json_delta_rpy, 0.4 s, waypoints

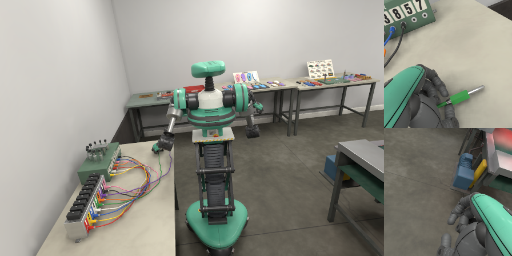R 376 -407 1034, 32 9 -94, -6 -99 -12, 7, tips 18 31 106, 18 63 108, 6 43 74, -10 40 66, -22 39 60. L 201 456 815, 33 4 -94, 13 -99 0, 6, tips 18 -32 106, 18 -63 107, 6 -43 74, -10 -40 66, -21 -39 60. Base. Camera -1492 62 1766, 91 5 -40, 1 -100 -9

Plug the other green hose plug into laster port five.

{"right": {"position": {"x": 0.3, "y": 0.5, "z": 0.1}, "thumb": {"thumb_x": 0.0, "thumb_y": -0.2, "thumb_z": 0.8}, "index": {"index_x": 0.0, "index_y": -0.2, "index_z": 0.0}, "middle": {"middle_x": 0.0, "middle_y": 0.0, "middle_z": 0.1}, "ring": {"ring_x": 0.0, "ring_y": 0.2, "ring_z": -0.7}, "little": {"little_x": 0.2, "little_y": 0.0, "little_z": 0.1}}, "left": {"position": {"x": -1.0, "y": -0.7, "z": -3.6}, "rotation": {"roll": -0.3, "pitch": 0.2, "yaw": 0.1}, "grip": 0.00, "thumb": {"thumb_x": 0.0, "thumb_y": -4.0, "thumb_z": 1.0}, "index": {"index_x": 0.5, "index_y": 6.5, "index_z": 0.8}, "middle": {"middle_x": 0.0, "middle_y": 0.2, "middle_z": 0.5}, "ring": {"ring_x": -0.1, "ring_y": 0.1, "ring_z": 0.0}, "little": {"little_x": 0.3, "little_y": 0.0, "little_z": 0.0}}}
